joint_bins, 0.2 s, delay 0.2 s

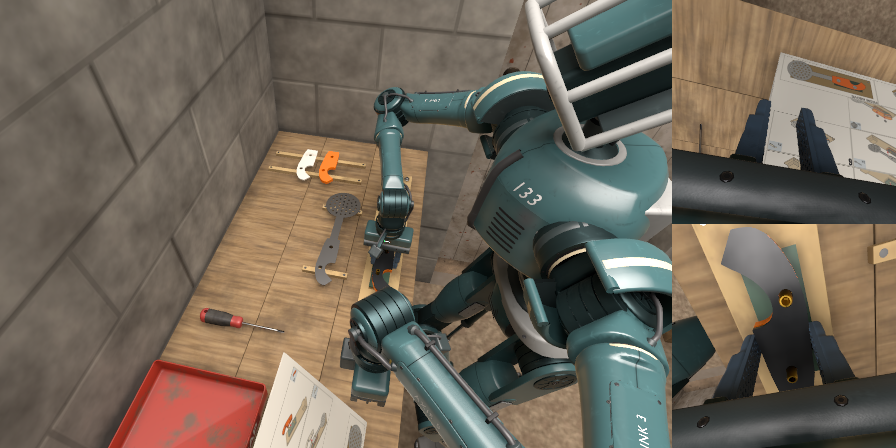R joints 64 40 -99 127 -122 82 13, 285 -117 42, 0 1 -100, 98 -22 0, 46. L joints 118 68 -114 128 99 -85 49, 350 270 240, 1 0 -100, 15 99 0, 26. Torso joints 438. Base. Camera 399 502 878, 1 -66 -75, -100 -3 1

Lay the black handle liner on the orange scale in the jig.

128 128 128 128 128 128 128 144 128 128 128 128 128 128 128 60 128 128 128 128
